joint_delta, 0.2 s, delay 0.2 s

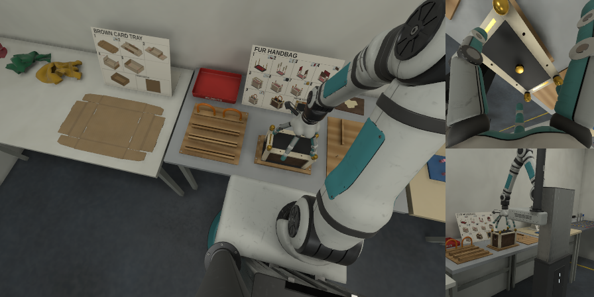R joints 0 23 133 -3 24 97, 430 -7 184, -2 -2 -100, -7 -100 2, 158, tips 0 -89 147, 113 -37 129, 52 72 147, -52 72 147, -113 -37 129. Torso joints 874. Base. Camera -1 201 938, 38 9 -92, 24 -97 0

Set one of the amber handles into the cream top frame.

R482490491508521470474t500515500i500500500m491487500r509488500l500500500
